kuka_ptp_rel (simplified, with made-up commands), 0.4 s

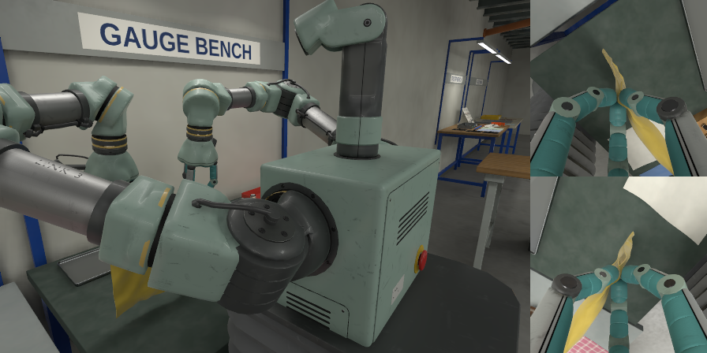R joints 116 17 -93 106 -109 106 56, 449 -18 1120, 18 -1 -98, -98 3 -18, 4, tips 0 -9 147, 8 6 147, -9 6 147. L joints 118 43 -97 115 -110 108 35, 455 188 1119, 17 -1 -99, 98 -3 17, 4, tips 0 10 147, 9 -6 147, -8 -6 146. Torso joints 374. Base. Camera -167 452 1372, 62 -74 -26, -77 -64 0

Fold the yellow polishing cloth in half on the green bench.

R: PTP_REL {A1 -2.78, A2 -0.10, A3 -1.81, A4 -1.11, A5 -2.11, A6 -2.24, A7 -0.12}
R: GRIP(1.8)
L: PTP_REL {A1 -3.35, A2 -0.51, A3 -1.05, A4 -1.03, A5 -2.53, A6 -2.90, A7 0.75}
L: GRIP(2.2)
